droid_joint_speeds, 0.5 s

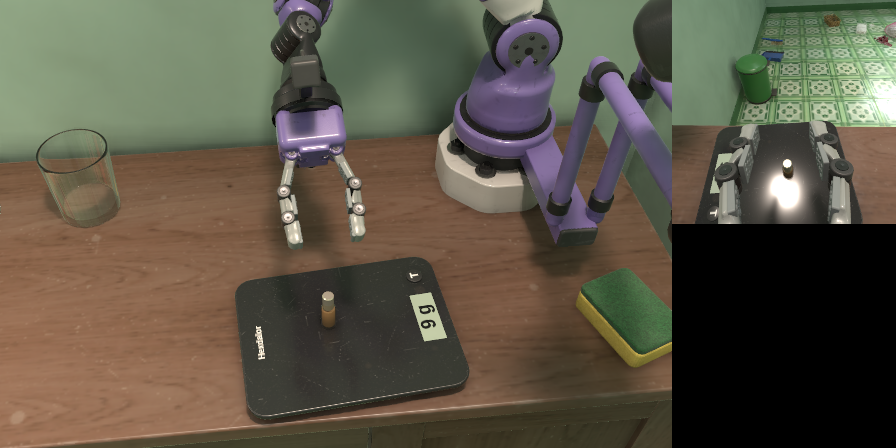R joints 5 24 126 -72 18 115, 235 220 148, -6 91 -41, 100 6 0, 44. Camera 267 673 623, -6 -69 -72, -100 10 0

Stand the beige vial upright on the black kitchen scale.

done
